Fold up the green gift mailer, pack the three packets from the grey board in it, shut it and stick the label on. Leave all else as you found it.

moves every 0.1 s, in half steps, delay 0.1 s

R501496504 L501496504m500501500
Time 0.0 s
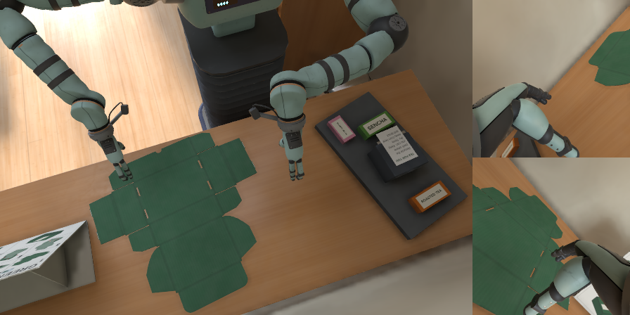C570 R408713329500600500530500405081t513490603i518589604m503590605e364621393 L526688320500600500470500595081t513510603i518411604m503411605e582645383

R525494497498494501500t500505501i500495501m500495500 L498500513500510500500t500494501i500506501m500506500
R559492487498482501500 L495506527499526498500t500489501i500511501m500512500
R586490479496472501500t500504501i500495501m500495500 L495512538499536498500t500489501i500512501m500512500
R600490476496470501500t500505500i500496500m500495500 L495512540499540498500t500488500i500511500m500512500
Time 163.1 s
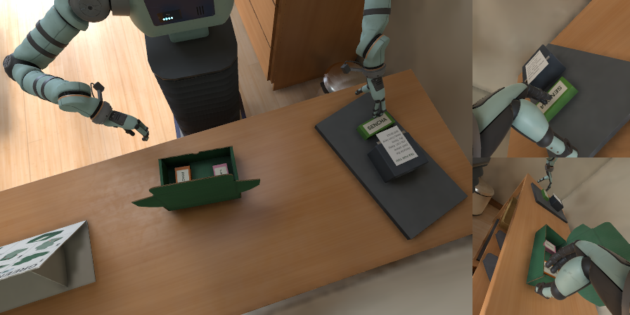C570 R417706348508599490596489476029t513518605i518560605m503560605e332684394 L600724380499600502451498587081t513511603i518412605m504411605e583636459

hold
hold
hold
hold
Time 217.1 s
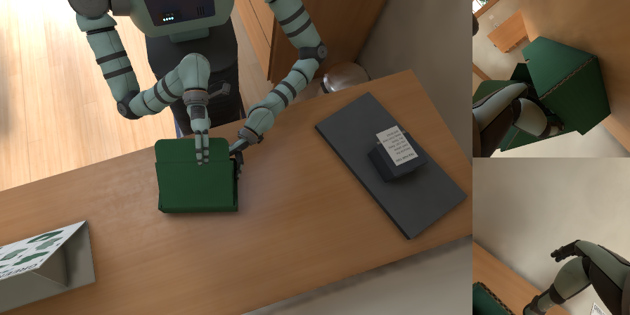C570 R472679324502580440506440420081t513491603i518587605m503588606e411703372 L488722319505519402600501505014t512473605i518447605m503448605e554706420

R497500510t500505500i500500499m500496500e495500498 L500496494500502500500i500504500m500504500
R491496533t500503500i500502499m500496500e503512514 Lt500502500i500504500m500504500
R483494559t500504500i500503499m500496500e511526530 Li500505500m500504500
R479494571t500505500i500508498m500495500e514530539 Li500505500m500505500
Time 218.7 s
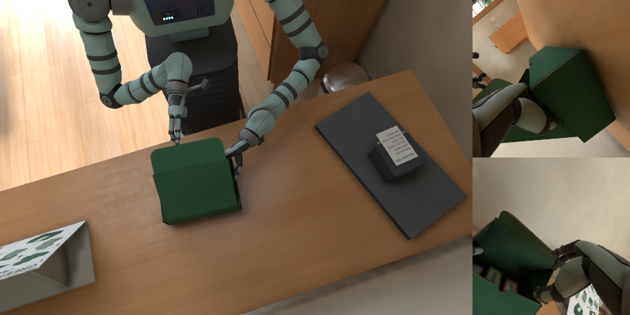C570 R450703344501575434488435425054t513512605i519592603m504566606e386719391 L488722318504519402600501504000t512465603i516456605m504455605e554705418

R490552448511500500500t500502500m500494500e473484480
R494550449517500500500t500503500m500494500e484484478
R495550446526500501500m500494500e494486479 L499496504500502500500
R498550448530500500500m500494500 L499496504
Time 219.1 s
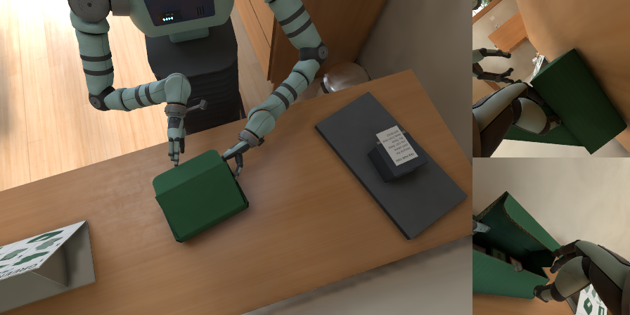C570 R448715333501580440488441420047t513515605i518590604m504559606e380716388 L488722317504519402600501504000t513465603i518455605m503455605e554705418

R499550451532500499500t500503500m500494500
R498546460527500499500m500494500
R499538473523500498500t500503500m500494500 Lt502478489i498519490
R500528483515498499500t500503500m500494500e503490484
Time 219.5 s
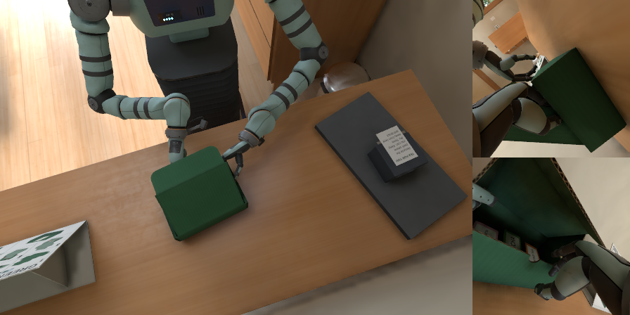C570 R448727323500591459488460409040t513518605i518589604m504552606e381714384 L488722318504519402600501504000t513465603i518455605m503455605e554704418

R500518489506498500500t500503500m500495500e499490485
R498510494503500501500t500504500m500495500
R499502498t500504500
Rt500504500
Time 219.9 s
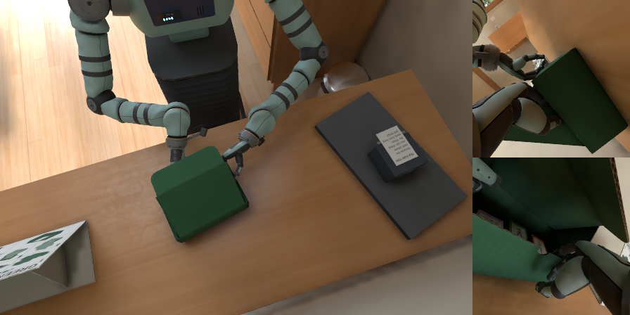C570 R448732320500594466488466407032t513521605i518589604m504543605e381713382 L488722318504519402600501504000t513465603i518456605m503456605e554704418

Rt500504500
Rt500504500
Rt500504500
Rt500505500
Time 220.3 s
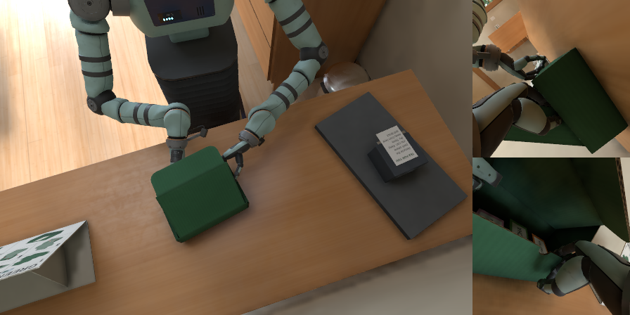C570 R448733320500594466488466407027t513526605i518589604m504541605e381713382 L488722318504519402600501504000t513465603i518456605m503456605e554705418

hold
Rt500505500
Rt500504500
Rt500505500
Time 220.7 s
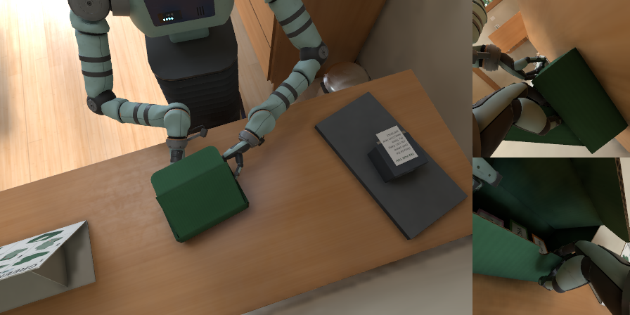C570 R448733320500594466488466407022t513530605i518589604m504541605e381713382 L488722318504519402600501504000t513465603i518456605m503456605e554705418

Rt499505500
Rt500505498i500496501m500499499
Rt501514494i500488503m500496498
Rt503523488i500481504m501493496
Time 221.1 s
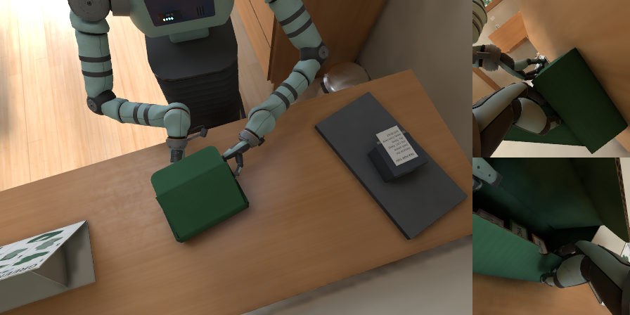C570 R448733320500594466488466407016t513535605i518588605m504541605e381713382 L488722318504519402600501504000t513465603i518456605m503456605e554705418

Rt503523487i500483502m501490495
Rt501512494i499491501m500494498
R501494508i499493500
R497480522t499487506i499503500m499516506 Lt501478489
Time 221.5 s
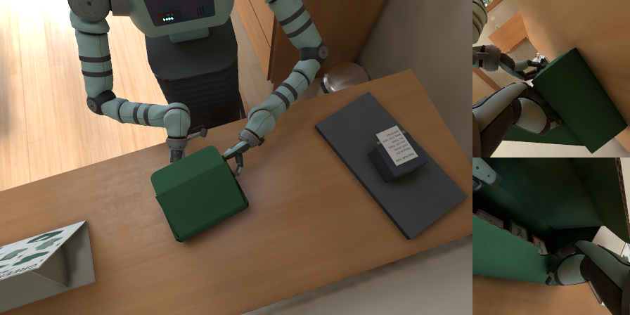C570 R448733320500594466488466407000t515551598i518571608m504534601e381713382 L488722318504519402600501504000t513465603i518456605m503456605e554704418

R495470532500498500500t498462509i500513498m497541507
R491472527497492499500t498444506i500518496m497549504
R488480519495484498500t499453502i501516496m500541499 L499496503
R486484514494482496500t500468496i500511496m501527495e448480491
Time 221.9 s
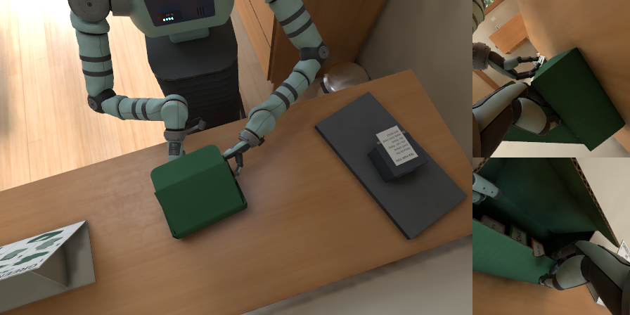C570 R447728325502594466490466406039t513521607i518582606m502565609e380714385 L488722318503519402600501504000t513465603i518456605m503455605e555704418

R484486510493482494500m502519494
R484486504493480494500i500502499m503514495
R485488499493478492500m502504499
R486488497492478490500m500497502
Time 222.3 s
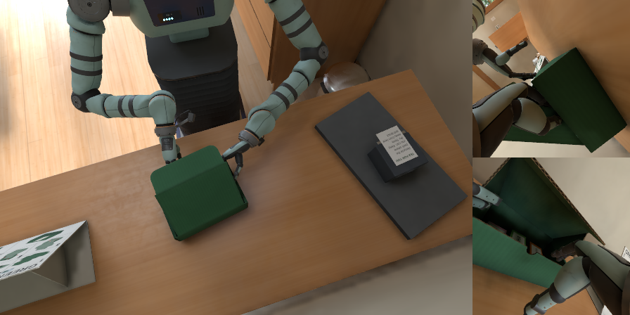C570 R444725327511592462502462408081t513491603i518589604m503594603e368710383 L488722318503519402600501504000t513465603i518456605m503456605e555704418

R489490498493480492500i500502499m499495502
R494492500
hold
Rm500499500
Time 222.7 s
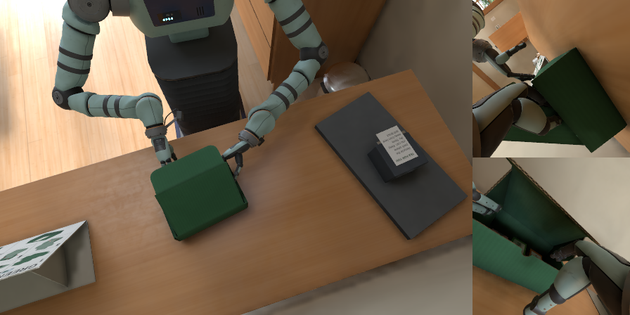C570 R442724326520589460512457410081t513489603i517586605m503591605e358704382 L488722318503519402600501504000t513465603i518456605m503456605e555704418

hold
Lt501479490i498519489m501510494
hold
hold
hold
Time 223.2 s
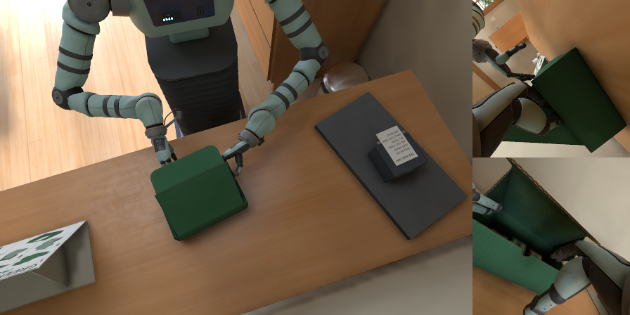C570 R442724326520589460512457410081t513489603i517586605m503590605e358704382 L488722318503519402600501504000t512465603i517456605m502456605e555704418

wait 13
Lt501479490m503511494
hold
hold
hold
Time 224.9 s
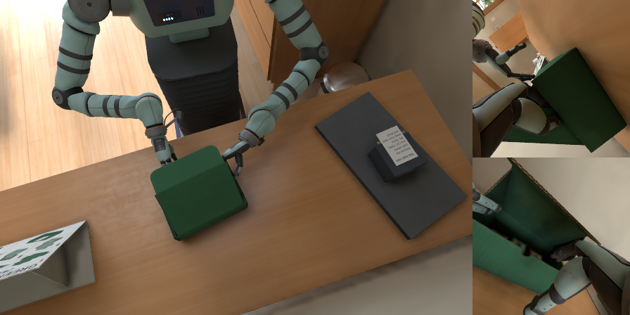C570 R442724326520589460512457410081t513489603i517587605m503590605e358704382 L488722318503519402600501504000t512465603i517456605m503456605e555704418

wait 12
R500498500
R502508493500498500500
R505518483503498503500
R507522478512498509500
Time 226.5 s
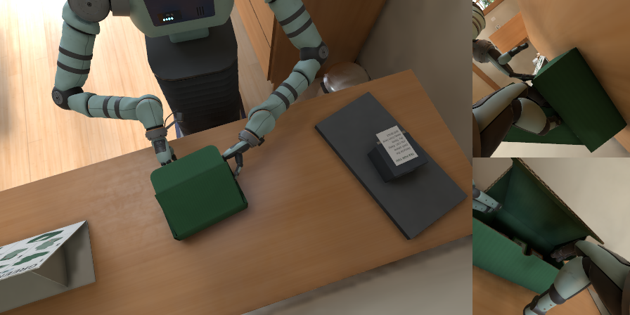C570 R443725324520590461513458410081t513489603i517588605m503590605e358704382 L488722318503519402600501504000t512465603i517456605m503456605e555704418

R509524478519496512500e518482468
R506524483524494514500e517476464
R502522489526492514500e515476467
R500518494526492512500
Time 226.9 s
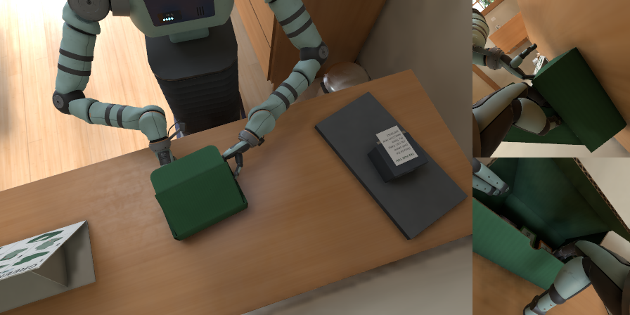C570 R444732320512596475519473406081t513489603i517588605m503590605e362700376 L488722318503519402600501504000t512465603i517456605m503456605e555704418

R499512496521494510500
R500508500511498507500
R501504502
hold
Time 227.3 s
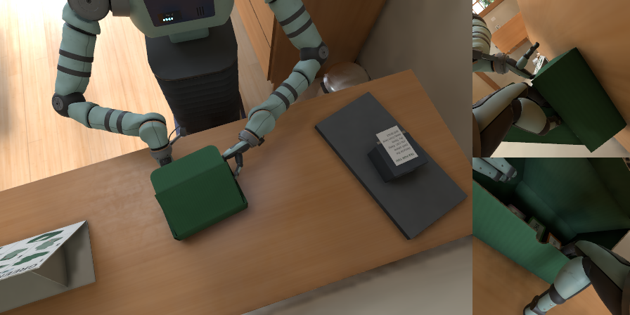C570 R444735319506599488524486404081t513489603i517588605m503590605e364698372 L488722318503519402600501504000t512465603i517456605m503456605e555704418

hold
hold
hold
hold
R501498502
hold
R501496502
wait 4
R499498503
R499502503
R501502502
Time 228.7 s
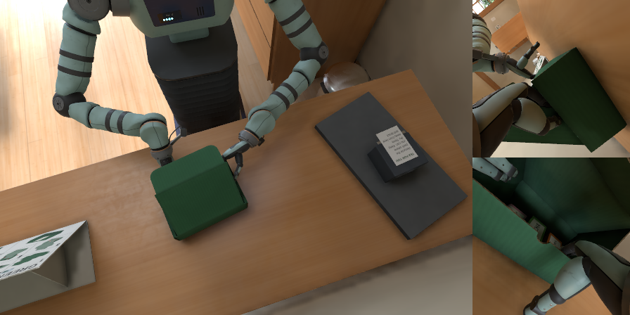C570 R444735319507599488524486404081t513489603i518588605m503590605e365698372 L488722318503519402600501504000t512465603i517456605m503456605e555704418

R501504502m500499501
R501504497
R502502495
R504502492m501499501
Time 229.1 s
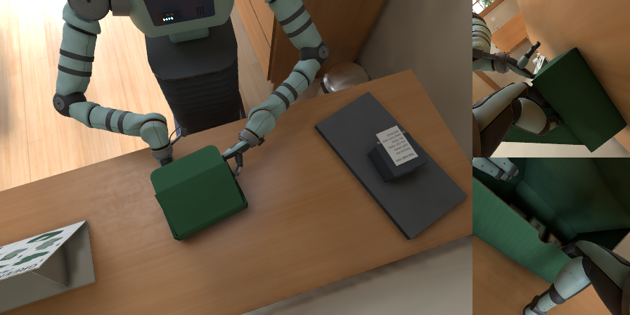C570 R444736319507599487524485404081t513489603i517588605m503590605e365698372 L488722318503519402600501504000t512465603i517456605m503456605e555704418

R505504490
R505504490
R505502490
R505502490m501500501
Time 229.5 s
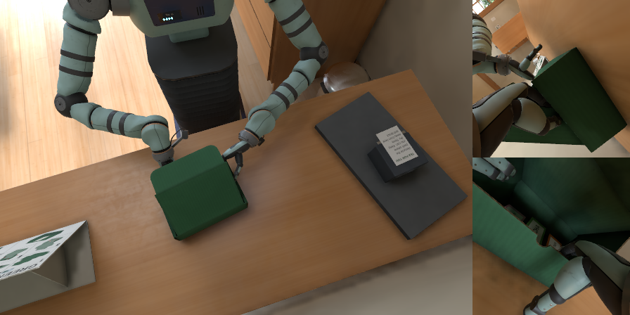C570 R445736317507599486524485404081t513489603i517588605m503589605e366698371 L488722318503519402600501504000t512465603i517456605m503456605e555704418

R505504490
R504504492
hold
hold
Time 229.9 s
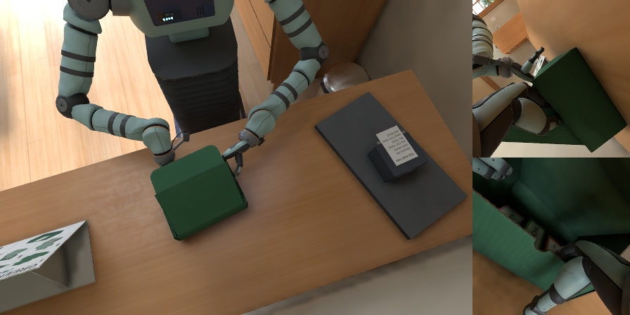C570 R446736315507599486524485404081t513489603i517588605m503589605e368698371 L488722318503519402600501504000t512465603i517456605m503456605e555704418

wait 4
Lt500480491m501511493
hold
hold
hold
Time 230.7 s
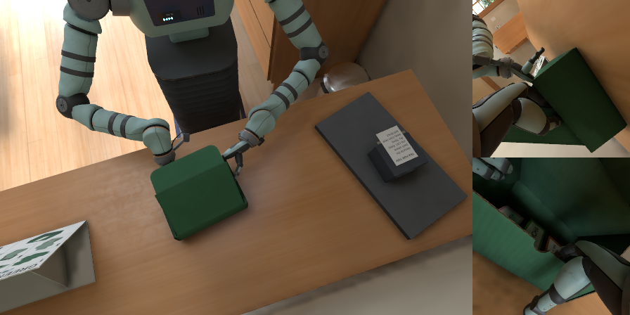C570 R446736315507599486524485404081t513489603i518588605m504590605e368698370 L488722318503519402600501504000t511466603i517456605m501456605e555704418

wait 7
R500504500
R501504497
R502504495
R502504495
R501504496
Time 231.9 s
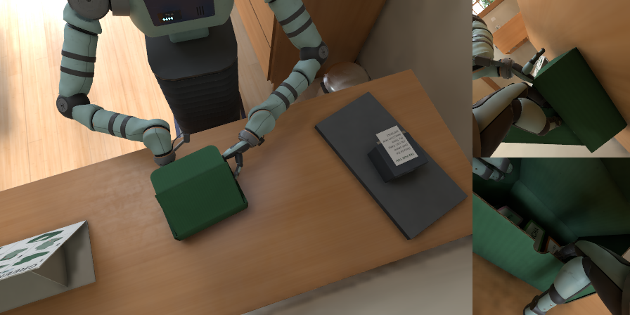C570 R447736314507599486524485404081t513489603i517588605m504590605e368697370 L488722318503519402600501504000t511466603i517456604m501456605e555704418

R501504496
R501504496
R503504497
hold
